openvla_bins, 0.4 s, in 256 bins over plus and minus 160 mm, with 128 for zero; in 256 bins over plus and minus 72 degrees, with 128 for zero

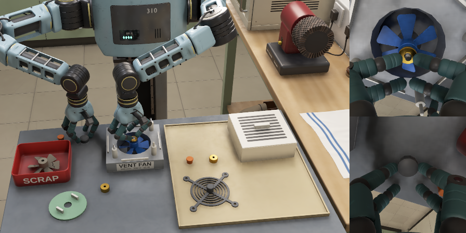R -302 55 1507, -5 75 66, -83 34 -44, 26, tips 19 -21 131, 19 22 131, -19 21 131, -19 -20 131. L -137 65 1442, 0 80 60, -80 36 -48, 11, tips 19 14 109, 19 -14 109, -19 -9 106, -19 10 106. Base. Camera 977, 0 -79 -61

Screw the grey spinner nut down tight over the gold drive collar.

128 127 127 128 128 128 19 128 135 126 128 120 125 128 120 125 128 136 125 128 129 129 128 128 128 0 128 128 128 128 128 128 128 128 128 128 128 128 128 128 128
